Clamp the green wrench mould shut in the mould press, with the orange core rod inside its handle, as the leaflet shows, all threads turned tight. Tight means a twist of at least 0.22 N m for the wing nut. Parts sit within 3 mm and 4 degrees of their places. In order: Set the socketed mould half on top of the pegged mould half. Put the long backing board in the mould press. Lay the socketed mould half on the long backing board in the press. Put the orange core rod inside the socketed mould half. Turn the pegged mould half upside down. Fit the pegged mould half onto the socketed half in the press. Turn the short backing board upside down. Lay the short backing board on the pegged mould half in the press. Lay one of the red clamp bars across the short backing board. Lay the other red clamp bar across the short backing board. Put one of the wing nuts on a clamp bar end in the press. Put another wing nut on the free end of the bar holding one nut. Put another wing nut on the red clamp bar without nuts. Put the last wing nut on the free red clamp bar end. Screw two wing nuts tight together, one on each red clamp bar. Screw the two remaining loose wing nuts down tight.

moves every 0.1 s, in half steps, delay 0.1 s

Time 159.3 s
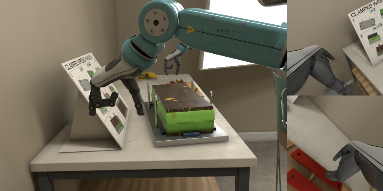C513 R539558619500600500400500505024t515520624i515574625m506543574e629516592 L481537379502594534600501491062t515505624i515401625m506457574e571511338

hold
hold
R500500500
R501504498
R505522485500498500500
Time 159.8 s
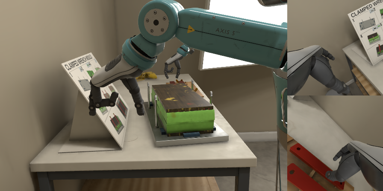C513 R540562620500600500400500506024t515520624i515574625m506543574e629518592 L481537379502594534600502491062t515505624i515401625m506457574e571511338

R508540473
R505550478
R500548492
R501532498
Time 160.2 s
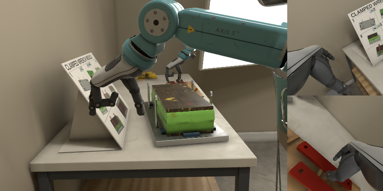C513 R541569616500600500400500505024t515520624i515574625m506543574e632520593 L481537379502594534600502491062t515505624i515401625m506457574e571511338

hold
hold
Rt500503500i500498500
Rt500505500i500496500
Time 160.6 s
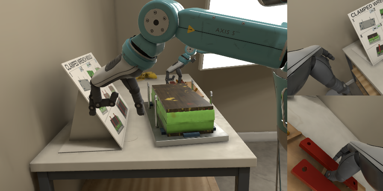C513 R541573616500600500400500505024t515520624i515574625m506543574e632521593 L481537379502594534600502491062t515505624i515401625m506457574e571511338

Rt500505500
Rt500505500i500496500
Rt500504500i500496500
Rt500504500i500496500
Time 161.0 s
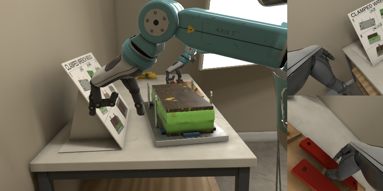C513 R541573616500600500400500505017t515525624i516570625m506543574e632521593 L481537379502594534600502491062t515505624i515401625m506457574e571511338

Rt500499500i500496500
Rt500506499i500494499
Rt501520494i502482494m500500497
Rt503532488i504471488
R500498500t504534486i505469486m500500497
R500486500t504534486i506468486m500500497
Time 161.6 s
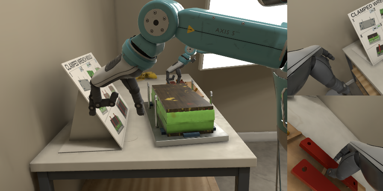C513 R541573616500600500400500505012t515528624i515566625m506544572e632521593 L481537379502594534600501491062t515505624i515401625m506457574e571511338

R500472500m500500497
R499460498m500500497
R499452489500498500500m500500497
R498454460500488500500e506480502
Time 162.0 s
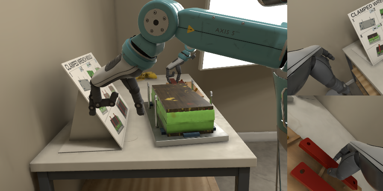C513 R541567616500600500400500504012t515528624i516566625m506544568e632520593 L481537379502594534600501491062t515505624i515401625m506457574e571511338

R496460430500478500500m500500497
R494464412500474500500
R493466408500472500500m500500497
R493468406500470500500
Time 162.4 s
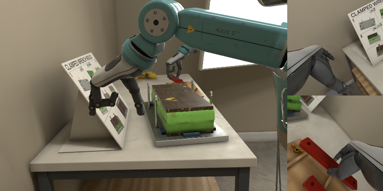C513 R540559600500600500401500489012t515528624i516566625m506544565e634517593 L481537379502594534600501491062t515505624i515401625m506457574e571511338

R495468406498470499500
R495468406498472499500m500501499
R495466408500472500500
R495466406500472500500
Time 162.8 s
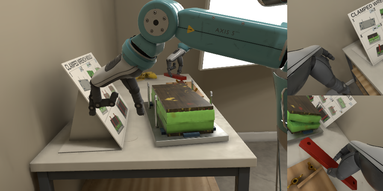C513 R538552580500600500405500468012t515528624i516566625m506544563e631516593 L481537379502594534600501491062t515505624i515401625m506457574e571511338

R493466406498472499500e466488494
R493468408498472499500e463486493
R495468408500472500500e461488490
R495468406500472500500e458488487
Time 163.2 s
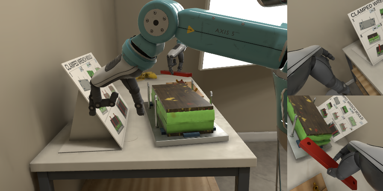C513 R537546560500600500414500448012t515528624i516566625m506545563e625514592 L481537379502594534600501491062t515505624i515401625m506457574e571511338

R495468406500472500500e454490486
R495472406498472499500e449490482
R493478406499472498500e444486477
R493476406500470500500
